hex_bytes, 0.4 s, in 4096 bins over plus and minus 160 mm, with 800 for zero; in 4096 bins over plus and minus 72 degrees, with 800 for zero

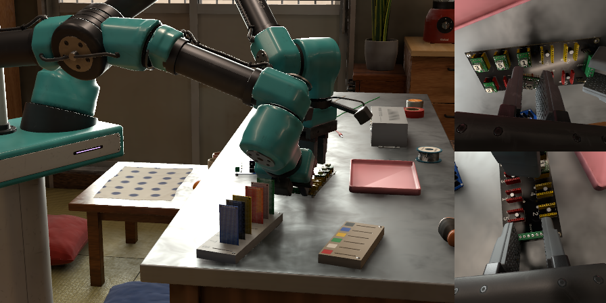R 121 400 1324, 28 62 73, 93 0 -36, 29. L 160 375 1403, 0 100 0, -63 0 -78, 20. Camera 426, 0 25 97, 100 1 0

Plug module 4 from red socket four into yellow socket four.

800800800800800800FEB89586F8058017FDC80FFF
